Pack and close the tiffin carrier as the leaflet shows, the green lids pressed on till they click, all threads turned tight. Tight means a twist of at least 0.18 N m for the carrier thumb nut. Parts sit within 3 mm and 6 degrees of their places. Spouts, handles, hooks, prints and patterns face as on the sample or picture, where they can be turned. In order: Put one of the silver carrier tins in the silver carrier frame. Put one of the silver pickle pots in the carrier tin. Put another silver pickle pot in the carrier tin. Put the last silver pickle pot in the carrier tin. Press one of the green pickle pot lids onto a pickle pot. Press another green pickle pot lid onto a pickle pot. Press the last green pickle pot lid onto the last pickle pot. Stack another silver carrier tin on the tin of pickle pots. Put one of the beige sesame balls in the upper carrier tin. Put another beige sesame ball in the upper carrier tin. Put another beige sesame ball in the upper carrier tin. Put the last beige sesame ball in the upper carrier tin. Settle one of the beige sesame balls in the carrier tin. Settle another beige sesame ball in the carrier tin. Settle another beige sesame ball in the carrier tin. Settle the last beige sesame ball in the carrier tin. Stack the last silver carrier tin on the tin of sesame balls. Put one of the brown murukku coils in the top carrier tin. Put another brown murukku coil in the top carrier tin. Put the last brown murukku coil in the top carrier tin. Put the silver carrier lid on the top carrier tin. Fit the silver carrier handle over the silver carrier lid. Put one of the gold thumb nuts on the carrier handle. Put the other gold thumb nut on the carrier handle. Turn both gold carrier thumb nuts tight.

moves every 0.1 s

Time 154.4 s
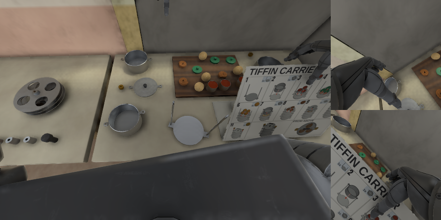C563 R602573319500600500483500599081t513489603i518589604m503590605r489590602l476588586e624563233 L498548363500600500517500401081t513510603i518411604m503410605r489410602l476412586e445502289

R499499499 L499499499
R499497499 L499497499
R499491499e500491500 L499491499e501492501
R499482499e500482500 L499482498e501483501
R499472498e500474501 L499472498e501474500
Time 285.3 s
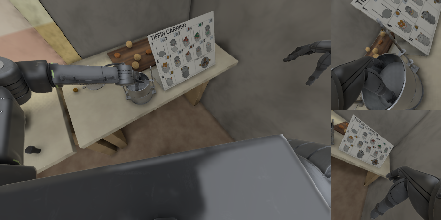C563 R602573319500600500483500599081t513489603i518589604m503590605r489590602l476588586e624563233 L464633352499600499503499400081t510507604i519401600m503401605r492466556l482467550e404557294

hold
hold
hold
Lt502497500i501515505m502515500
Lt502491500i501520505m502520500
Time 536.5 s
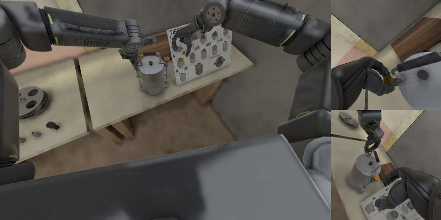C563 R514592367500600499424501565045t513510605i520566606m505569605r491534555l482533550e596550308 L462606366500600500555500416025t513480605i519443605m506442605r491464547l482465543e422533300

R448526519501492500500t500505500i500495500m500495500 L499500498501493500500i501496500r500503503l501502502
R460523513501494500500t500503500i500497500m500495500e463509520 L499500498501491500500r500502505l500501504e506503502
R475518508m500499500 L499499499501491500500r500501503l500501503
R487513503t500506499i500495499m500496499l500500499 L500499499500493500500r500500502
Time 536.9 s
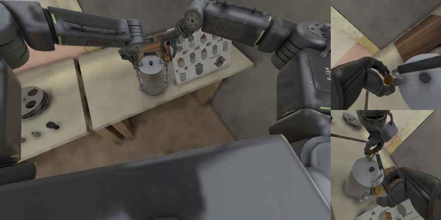C563 R503599371500600499420501560035t513515605i520561606m505563605r491534555l482533550e584553315 L462606366500600500562500421031t513483605i520439605m506439605r492466552l482467547e424533300

R494508501t500501500i500499500m500498500 Lm499500500r500500502l500500501
R497505500t500505499i500498499m500497499 Ll500500501
R498503500t500500501i500502500m500500501 L499500499500499500500
Lr500500502l501500501
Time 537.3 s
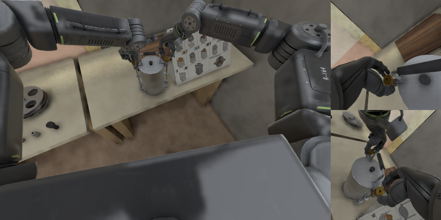C563 R502601372500600500420500560029t513518604i520560605m505561605r491534555l482533550e582554316 L462606366500600500564500423031t513483605i520439605m505439605r492466553l481467548e424534300

Rt500499500l500500501 Ll501500501
R499500498 Lr500500502l501500501
Ll500500501
Ll500500501
Rm500500499 Ll500500501
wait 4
R500499499
hold
hold
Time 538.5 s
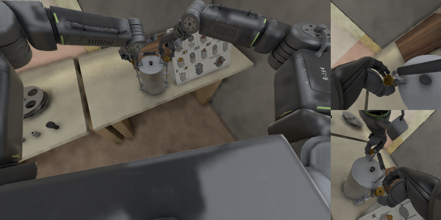C563 R502601372500600500420500560031t513518604i520561605m505561605r491534555l482533550e582554316 L462606366500600500564500423031t513483605i520439605m505439605r492466555l482467550e424534300

R500504499500499500500t500502500i500498500m500498500l501500500 L500498498t500498500i500502500m500502500
R500509498t500506500l501500499 L501497498t500494499m500503499
R500512498t500501500i500499500l501500500 Lt500498500m500502500
R500513498t500507499i500497500m500497500l500500499
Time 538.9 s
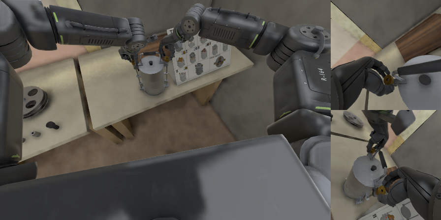C563 R502603372500600500419500559026t513521604i520559605m505560605r491534555l482533550e582555316 L463606366500600500564500423026t513480604i520441605m505441605r492466555l482467550e424534300

Rt500498500i501500500m500499500l500501500
R499506499l500501500
R499502499i500501500l500500501
hold
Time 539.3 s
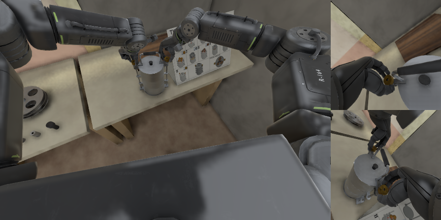C563 R502606372500600500419500559027t513520604i520559605m505559605r491534555l482533550e582556316 L463606366500600500564500423027t513481605i520441605m505441605r492466555l482467550e424534300

Rl500499500
hold
Rt500502500i500498500m500498500 Lt500497500i500502500m500503500
R500499499500501500500t500504500i500496500m500496500 L499499499500501500500t500495500i500505500m500505500
R500499499500503500500 L499499499500503500500t500495500m500505500
R500499499501509500500t500504500i500496500m500496500 L499499499500508500500t500495500i500505500m500504500
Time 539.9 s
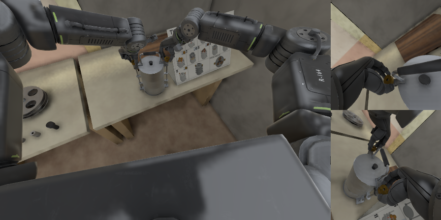C563 R502606372500600500420500560021t513522604i520556605m505556605r491534555l482532550e582556316 L463605366500600500563500422021t513478605i520445605m505445606r492466555l482467550e424533300

R499499498501517500500t500502500i500499500m500499500 L500500498500517500500t500492498i499502499m500503498r500500499e490497496
R499500498500535500500t500509498i499496499m500497499r500501498l501501498 L500500498500535500500t501484495i499505498m500507497r500500497l500500498
R499500498500553500500t501515496i499494498m500494497r500500497 L499500498500553500500t502477491i498508496m500510495
R499500498500567500500t502515496i499493498e475496510 L499499499500567499500t501479492i499509497l501500498e457502481
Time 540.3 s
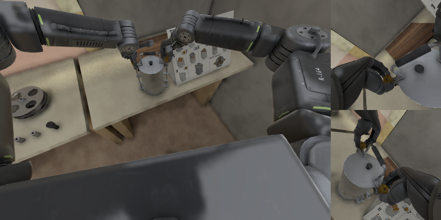C563 R502606371501600499447501585018t511525604i520556605m505555605r492534553l482533548e581555316 L463606366500600499531499405017t514475604i520446604m505445605r492466553l482467548e418533298

R498499499501573500500t503515495i499491497m499492496r500500498l500500498e462487515 L498499499500573499500t501479492i499510497m500512495r500500498l501499498
R498498499502573500500t504516494i499490497m499491496r500500498e452474516 L499499499501572499500r500500498e472505487
R499499499502569499500t505518494i498490497m499490497r500500498l500500498e442459514 L499498499502569499500r500500498l500500498e472522489
R500498500502556499500m500491497r500500498l501500498e444456510 L499498500503556498500t500480493r500500498l500500498
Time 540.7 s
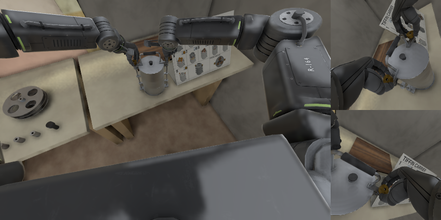C563 R501606371499600498518502598017t511525604i520555605m504554604r492534551l482533546e570549321 L463606366499600498458497409017t514475604i520446605m505445605r492466551l482466546e408534293

R500497500502537499500t506518494r500500498 L499498500503536498500
Rr500500498l500501498 Lr500500498l500500498
hold
L501498499501503500500
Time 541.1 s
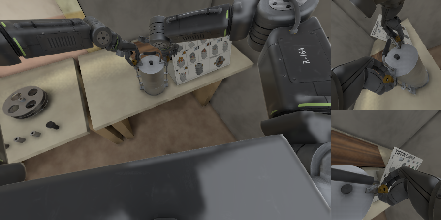C563 R502606372500600500540500591018t512524604i519555605m505554604r492534549l482534544e561541322 L463606366500600500439500421017t515476604i520446605m505446605r492466549l482466544e404540292

Rr500501499l500501498 Lt499479492m499511496r500499499l500499499
hold
hold
hold
R500499499500492500500t502510498i500495499m500496499e501493499 L500499499500492500500t499489497i499505499m500506498
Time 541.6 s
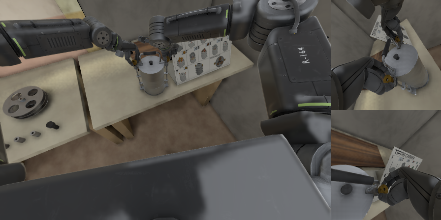C563 R502606372500600500541500591018t512524604i519555605m505554604r492534548l482535543e561541322 L463606366500600500438500422017t514475604i520446605m505446605r492465548l482465543e404540292

R500499499500483500500t499500500i500499500m500499500e506486497 L500499499500482500500t501500500i501500500m501500500
R500499499500467500500t500499500i500501500m500501500 L500499499499467500500t500501500i500499500m500499500e510484503
R500499499499453500500t500499500i500502500m500502500 L500500499499453500500t500501500i500498500m500498500
R500499499499440500500t500499500i500502500 L500500499500441500500t500501500i499498500m499498500
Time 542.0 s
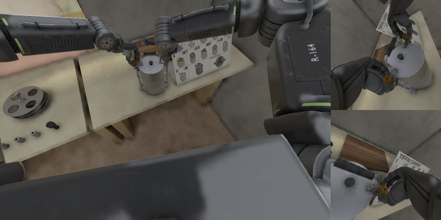C563 R502606372500600500516500599021t512522604i519556605m505555605r492534548l482535543e565537321 L463606366500600499461499408021t514477605i521444605m505443606r492465548l482465543e406536293

R500499498500431500500m500501500 L500499500501432500500t500502500i500498500
R501499498500428501500 L500498500502428500500m500499500
R501499498501428501500i500499500 L500498500502428500500e550496522
R501497500501438502500 L501498499502436501500i500501500
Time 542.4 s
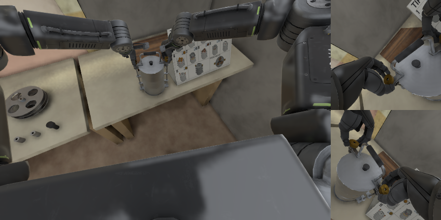C563 R502606371502600498447503584024t512521604i520558605m505557605r492534548l482535543e577539317 L462606366501600499530499405025t514479605i521442605m505442606r492465548l482465543e416534297

R500497501502457503500 L501498498501456501500
Rm500499499
L499499497
R498498498i499498499
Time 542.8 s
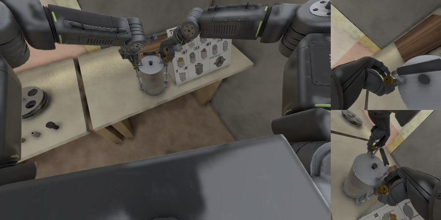C563 R502606372500600500420500560023t512521604i520557605m505556604r492534548l482535543e580543316 L463605366500600500563500422025t514480605i521443605m505442606r492465548l482465543e424533300

Lt500501500i500499500r500501503l500500502
Ri500500499 Lt499500500l500501503
Rt500505500i501502501m501498501r500499507l501498508 Lt499495500i499504500m501506499r500501507l501502507
R499499498500501500500m501497501 L500500499500501500500
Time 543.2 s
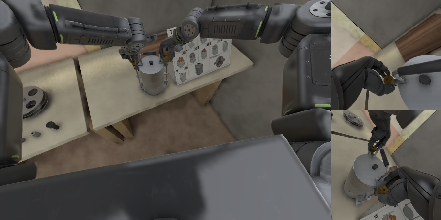C563 R502606372500600500419500559023t512521604i519557605m505556604r492534549l482534544e580543316 L463606366500600500564500423024t513479605i520443605m505442606r492467552l482466546e425533300

R499499498500504500500t501500500i501502501 L499500499500504500500t499495500
R499499498500510500500t501506498i500498499m500498499l500500502 L499500499500510500500t500494498i499502499m500502499l500500501
R499500498500521499500t502515495i499493498m500494497r500501498l500500498 L499500499500521500500t501485495i499506498m499506497r500499498l500500498e485498494
R499500497500538499500t502520493i499491497m499492496r500500497e491495503 L499500499500538500500t502477492i499509497m499509496r500500497
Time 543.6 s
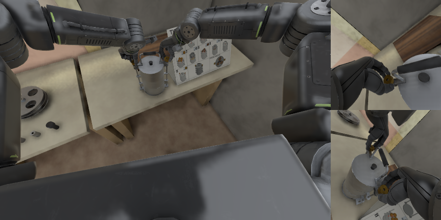C563 R502606372500600500425500566020t512523604i520556605m505556605r492534555l482533550e580541316 L463606366500600500557500418019t513477604i520445605m505446605r492467555l482467550e423533300

R499500498500554499500t502516496i499494499m499493497 L499500499500554500500t502478492
R498499499501566500500t503516495i499493498m499491496r500500498l501500498 L499499499500566499500t502478492i499510497m500509497r500500498l501500498e458502481
R498499500502572500500t504517495i499492498m500489496r500500498e459494512 L499499498501572499500r500500498
R498499500502572500500t504518494i499491498r500500498l501500498e449489512 L499499498501571499500r500500498l501500498
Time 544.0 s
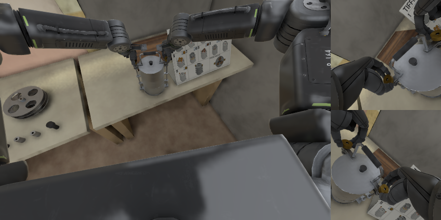C563 R502606371500600498474502597018t511526604i520556605m504556604r492534552l483533547e574540319 L463606366500600498500498400018t513476604i520445605m505446605r492466552l483467547e411533295

R499498499502569500500r500500498l500500498e441479509 L499499499502568499500
R500498499502554500500t504519493r500500498l500500498e446477505 L499499500503553498500i498512496m500510496r500500498l500500498
R500498499502535499500r500500498l500500498 L500499500503534498500
hold
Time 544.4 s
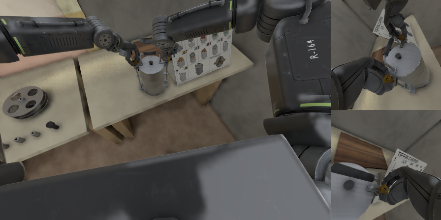C563 R502606371499600500535501594017t511525604i520555605m505556605r492533549l483533545e560534321 L463606366500600500443500418017t513475604i520445605m505446605r492467550l483467545e405538292

Lt501480493r500499498l500499499
hold
Rt505519493i498492497r499501499l500501499
L500499499
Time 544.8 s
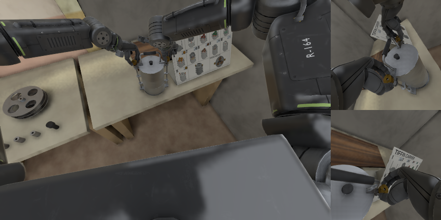C563 R502605371500600500540500591017t512526604i520555605m505556605r492534548l482533544e557533321 L463606366500600501439501421018t513476604i520445605m505446605r492466548l482466544e404539292

Rt504518494 Lt501480493i498511497l500500499
R500499499500495500500t502509498i499496499m500495498 L500499499500496500500t500490498i499505499m500504499
R500499499500488500500t499500500i501500500m500501500r501499501l500499501 L500499499500488500500t500501500i501500500m500499500l500500501
R500499499500474500500t500499500i500501500 L500500499499474500500i500499500l500500501e508488503
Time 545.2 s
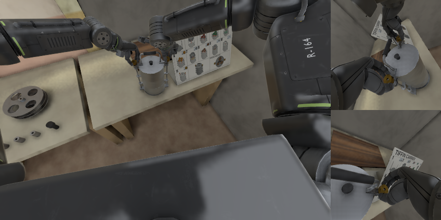C563 R502605371500600500537500593019t512524604i520556605m505556605r492534548l482534543e558533321 L463606366500600500441501419019t513477605i520445605m505445605r492466548l482466544e404538292

R500499499500459500500t500499499i500502500m500502500 L500500498499459501500t500501500i500498500m500498500
R501500499500445500500t500499500 L501500499500445500500t500501500i499498500m500498500
R501500498500435500500m500501500e544504491 L501499499501435500500t500502500i500498500
R502500498500430501500t499500500 L501498500502429500500
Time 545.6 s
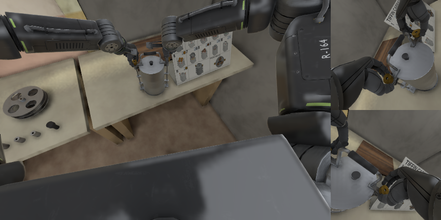C563 R501606371501600499489501599023t512522604i520558605m505558605r492533549l482533544e569533319 L463606366500600498486498401024t513478604i520441605m506442605r492466548l482466544e409534294

R501499498500430501500m500499500 L501497500502429500500m500500499
R501498500501433502500m500499500 L501497500502433500500r500500502l500500501e550499521
R500497501502448503500 L500498499501448501500i500501500m500499500r500501503l500501503
L500499498501467501500
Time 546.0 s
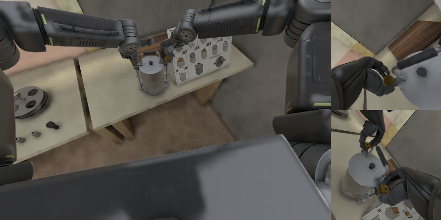C563 R502606371502600499428502569023t512522604i520558605m504558605r492533549l482533544e577537317 L462606367501600500552500415026t513480604i520441605m505442605r492466550l482467545e421533299

Ll500500501
R499498499501494501500 Lr500500501l501500501
Lr500500503l501500501
hold
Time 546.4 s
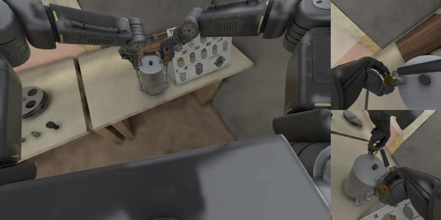C563 R502605371500600500419499559024t511522604i520558605m504558605r492533549l482533544e579539316 L463606366500600501564500423025t513480604i520442605m506442605r492467552l482467547e425533300

Lr499499503l500500501
Rt501500500m501499500r499500503l500500503 Lt500499500i500501500m500501500r499499502l500500502
R499500499500501500500i500497500m501496500r499501507l500500506 L500499499500501500500t500495500i500505500m500505500
R499500499500502500500m501496500 L500499499500502500500r500500501
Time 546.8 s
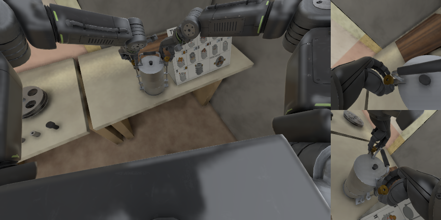C563 R502605371500600500419499559023t512521604i520557605m505556605r492533551l482533547e579539316 L463606366500600500564500423023t513479604i520443605m505443605r491466555l482467549e425533300

R499500498500507500500t501500500m500496500 L500499499500507500500t500495500i500505500m500505500
R499500498500514500500i500497500m500501500e492488501 L499500499500513500500t500494498i499502499m500502499
R499500497499527499500t501502500i500501501m500499500e491488501 L499500499500527500500t501486495i499505498m499505497r500500498l500500498
R499500498499542499500t501509498i499498499m500496498r500500499l501500499 L499500498500542500500t502478492i498509497m499509496
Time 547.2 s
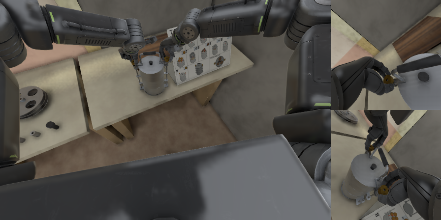C563 R501606371500600500427500568022t512521604i520555605m505556605r491534555l482533550e578536316 L463606366500600500555500416019t513477604i520446605m505445605r492466555l482467549e422532300

R499500498500555499500t501511498i499497499m500494498r500500497l501500498 L499499498500556500500r500500497e462500484
R499499500501566500500t501511497i499496498m499492497 L499499498500566499500t501479493i499509497m500509497l501500498
R499498500502571500500t502511497i499495499m499490497l501500498 L498499498500571499500t500479493r500500498
R500498500502571500500t502513496i499493498m499489496r500500498l501500498e451495510 L499499499501570499500i499510497r500500498l501499498
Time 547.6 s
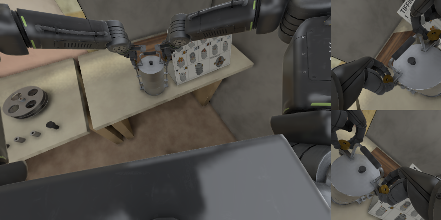C563 R501606371500600498479502598018t512524604i520555604m505556605r492534553l483533548e571534318 L463606366500600498496498400017t515475604i520446605m505445605r492466552l483467547e411533295

R500498499502566500500t502515495i499493498m500489496r500500498e447493508 L499498500502566499500t499480493i498510497m500510496r500500498l500500498
R501498499502550499500t502518494i499492498m500488495r500500498l500500498 L499498500503549498500
R501498498502531499500t502519493r500500498l500500498 L499498500503531498500t499481493r500500498l500500498
R501498498501515499500t501517494i499494498m499489495r500500498
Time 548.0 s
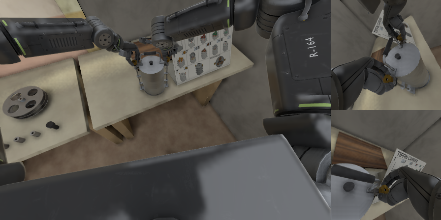C563 R502606372500600500536500593017t513524604i520554605m506555605r492534551l482533546e558532320 L463606366500600499442500419017t515475604i520446605m505445605r492467550l482467545e405539292

Rt501516495m499490496r500500498l500500498
Rt501516495i499493498m499489496r500501498 Lt498480493r500499498l500499499
Rt501518494i499492498m499488495 L500499500500500500500
Rl500501499
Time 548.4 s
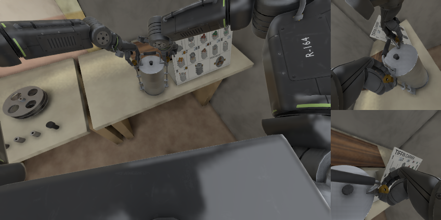C563 R501606371500600500541500591017t513525604i520554605m505555605r492535548l482533544e556532320 L463606366501600500438501422017t515475604i520446605m505445605r492466548l482466543e404540292

R501499498500499500500t501516495i499493498m499489496r500501499 Lt498483494i499509497m500508497
R501499499500493500500t500506498i499497499m500495498r500500499 L500499499500493500500t499493498i499504499m500503499
R501499499500485500500t500499500i500501500m501500500r500499500l500499501e510497498 L500499499500485500500t500501500i500499500m500499500
R501499499500471500500t500499500i500501500m501501500r500499501 L500499499500471501500m500499500e510484503
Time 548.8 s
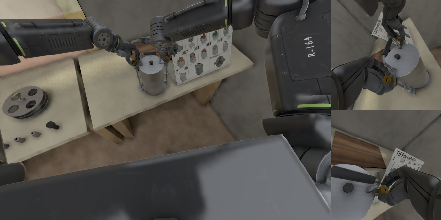C563 R502606372500600500534500594020t513523604i520555605m505556606r492534548l482533544e557532320 L463606366501600500444500417020t514477604i520445605m505444605r492466548l482466543e404539292

R501499498499457500500t500499500i500502500m500502500 L500499499500457501500t500501500i500498500m500498500
R500499498499445500500t499499500i500502500m500502500 L500499499500445500500t500502500i500498500m500498500
R501499498499435500500m500502500e543504492 L500499500501435500500i500498500
R501499498500430501500 L500499500501430500500i499499500
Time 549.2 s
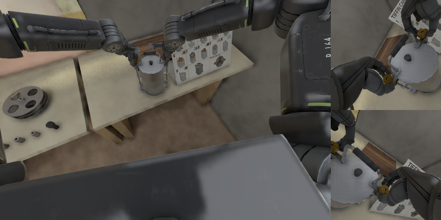C563 R501606371501600498479502598024t513522604i520557605m506559606r492534549l482533544e568531319 L462606366500600498497498400024t514479604i521442605m505442605r492466548l482466543e409534294

R501499499500430501500 L501498500502430500500e546496521
R500498500501434502500t500499500r500500502l501500501 L501498499502434500500t500501500r500500502l500500501e550498521
R500497501502450503500 L501498499502450501500l500501502
L500498498501469501500t499500500r500500503l500502502
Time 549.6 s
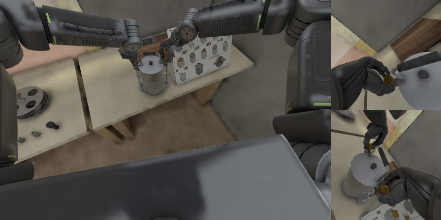C563 R501606371501600499424502565025t513521604i520558605m506559606r492534550l482533545e576535317 L462606367500600500557500418026t514480604i520442605m505442605r492466549l482466544e421533299

R499498500502486503500r500500502l500500501 L500499498l500501502
Ri500501500l500500502
Rr500499502l500500503 Lr500501501
R499499499r500499502l500500503
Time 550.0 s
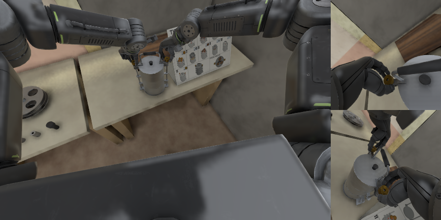C563 R501606371499600500419500559026t513521604i520558605m506559606r492533552l482533548e578538317 L463606366500600500564500423025t513480604i520442605m505442605r492466551l482467546e425533300

Rr500500502
hold
Ri500499500m500497499r500501502l500500501 Lt499498500i500502500m500502500r500500504l501500504
Rt500504500i500496500m500494499 Lt499495500i500505500m500505500
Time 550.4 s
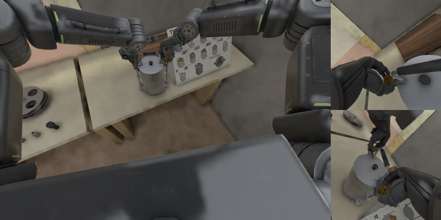C563 R501606372499600500419499559025t513520604i520558605m506558605r492534555l482533549e578538317 L463606366500600500564500423024t513479605i520443605m505443605r492467553l482467548e425533300

R500499498500502499500 L500499499500502500500i500505500
R500499498500507499500t500501500i500495500m500496500 L500499499500507500500t500498500i500501500m500501500l500500501
R500499498500514499500t500502500i500499500m500499500 L500499499500514500500t501491498i500503499m500502499r500499499
R500500498500528499500t501511498i499496499m499495498r500500499l500500499e495496501 L499499498500528500500t502483495i499507498m500506497r500500498l500500498
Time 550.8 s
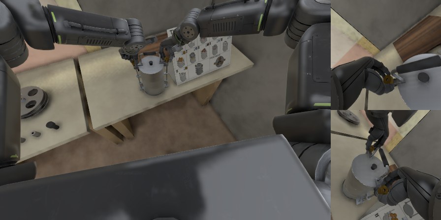C563 R502606371500600500424500566021t512521604i520555605m506556606r492534555l482533550e578536317 L463606366500600500557500418020t513477605i520445605m505445605r492466555l482467550e424533300

R501500498500543499500t502520494i499493497m499491496r500500497l501500498e494504503 L499499498500543500500t502478492i499510497m500509496r500500497e469498487
R500500499500557500500t503521493i498491497m499489495 L499499499500557500500i498510496
R500499500501567500500t503520493i498488497m500486495l501500498 L499499499500567499500t501478492i498512496m500510496r500500498l501500498e460503482
R499499500502571500500i498488496r500500498l501500498 L499499499500571499500r500500498
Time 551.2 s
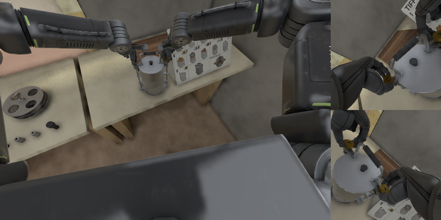C563 R502606371501600498472502596017t513525604i520555605m505555605r492534552l483533547e575536318 L463606366500600498503498400018t513476604i519445605m505446605r492466552l483467547e414532296

R500498500503570500500m500486495r499500498e452496511 L499499499501569499500r500500498l501500498
R500499499502565500500r499500498l500500498e444490509 L500498499502564499500r500500498l500500498
R500498498502549500500 L500498499503547498500
R500498498t503521492i498490497m499489495r500500498l500500498 L500498499503529498500r499500498l500500498
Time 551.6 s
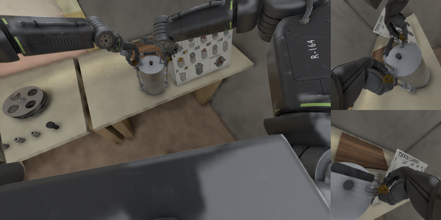C563 R502606371499600500534501594017t512524604i520553605m505554605r491534550l482533545e561534320 L463606366500600499444499417018t513476604i520445605m506446605r492467550l483467545e406537292

R500498498501514499500
hold
Rm500488495r500501498l500501499
Lm499510496r500499499l500499499
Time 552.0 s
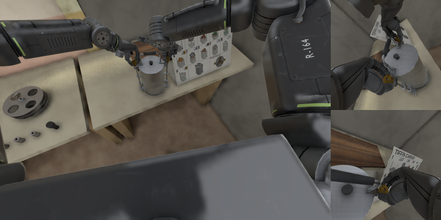C563 R502606371500600500541500591017t513524604i520554605m504554605r492534548l482533544e557534321 L463606366501600500438501421018t513476604i520445605m506446605r492467549l482467544e404540292

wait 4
R501498499
hold
hold
R501498499500492500500t501512497i499494499m500493498e504497499 L500498499500492500500t501488496i499507498m500505498r500499500
R501498499500483500500t500501500i500499500m500499500 L500499499500483500500t500499500i500501500m500501500r500499500
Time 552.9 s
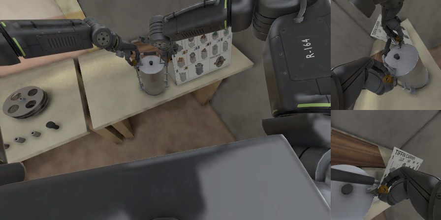C563 R502606371500600500538500593018t513524604i520554605m504555606r492535548l482534544e558533321 L463606366501600500441501420018t513476604i520445605m505446605r492465548l482466543e404539292

R501499499500468500500t500499500i500501500m500501500 L500499499499468501500t500501500i500499500m500499500r500501500e511485504
R501499499500455500500t499499500i500502500m500502500 L501499499499455501500t500501500i500498500m500498500r500501500
R501499498500443500500t499499499i500502499m500502499e541501492 L501499499500443500500t500501500i500498500m500498500
R501499498500433501500t499499500i500503500m500502500 L501499499501433500500t500502500i500498500m500498500
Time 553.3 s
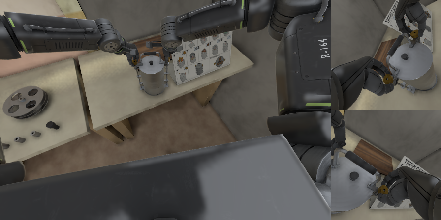C563 R502606372501600499493501600023t514521604i520556605m504557605r492535548l482534544e566533319 L463606366500600498482498402023t512478604i520442605m505443605r492466548l482466543e408534293

R501500498500429501500i500502500m500502500 L501498500502429500500
R501499499500431501500t499499500 L501498500502430500500e547497521
R501498500501437502500r500500501l500500501 L501498499502436501500r500500501l500500501
R500497501502454503500 L500499498501454501500r500500502l500500502e539499514
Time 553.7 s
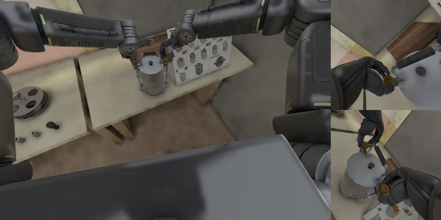C563 R502606371502600498430503571025t513520604i520558605m504559606r492535548l482534544e576535317 L463606367501600500550500413026t512480605i520441605m505442605r492466548l482466544e419533298

R499497501 L500499498501472501500
Rr500499503l500500501 Ll500500502
Rm501500500r500499504l500500501 L499499498r500500502l500500502
Rr500500503l500499504 Lm500499500r500499504l500500503
